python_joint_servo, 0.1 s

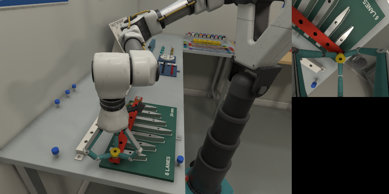R joints 62 15 -85 97 62 -90 6, 509 68 30, 0 0 -100, 26 96 0, 24, tips 0 -18 167, 16 9 167, -16 9 167. Torso joints 472. Base. Camera 552 404 473, -30 -79 -54, -95 31 7
arm.servo_j([1.079, 0.254, -1.489, 1.692, 1.088, -1.579, 0.113])
arm.gripper.move(0.024)
arm.move_thumb(0.000, -0.018, 0.167)
arm.move_index(0.016, 0.009, 0.167)
arm.move_middle(-0.016, 0.009, 0.167)
torso.move(0.472)
base.move(0.000, 0.000, 0.000)

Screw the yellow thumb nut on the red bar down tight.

arm.servo_j([0.998, 0.235, -1.390, 1.684, 1.015, -1.655, 0.715])
arm.gripper.move(0.010)
arm.move_thumb(0.000, -0.012, 0.164)
arm.move_index(0.008, 0.006, 0.163)
arm.move_middle(-0.009, 0.005, 0.164)
